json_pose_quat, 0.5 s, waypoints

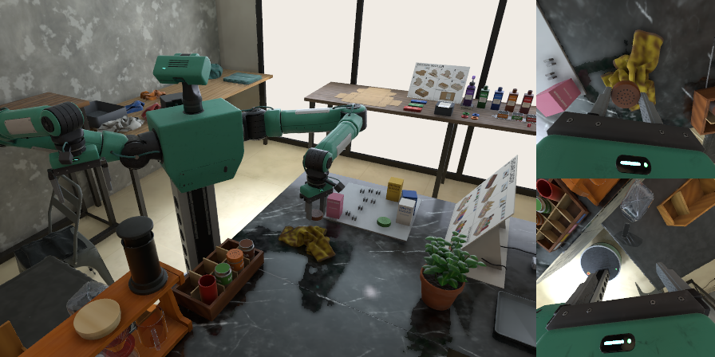R 384 -428 355, 0 0 -100, 0 -100 0, 110. L 517 248 118, -1 0 -100, 10 -100 0, 51. Base. Camera 1383 -400 863, -77 41 -49, 49 87 -3
{"right": {"position": [0.384, -0.428, 0.355], "rotation": [0.000, -1.000, 0.000, 0.001], "gripper": 0.110}, "left": {"position": [0.517, 0.248, 0.118], "rotation": [0.002, -0.999, -0.048, 0.003], "gripper": 0.051}, "base": [0.000, 0.000, 0.000]}

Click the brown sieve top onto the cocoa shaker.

{"right": {"position": [0.384, -0.429, 0.355]}, "left": {"position": [0.517, 0.123, 0.140], "rotation": [0.001, -0.999, 0.031, 0.005], "gripper": 0.042}}
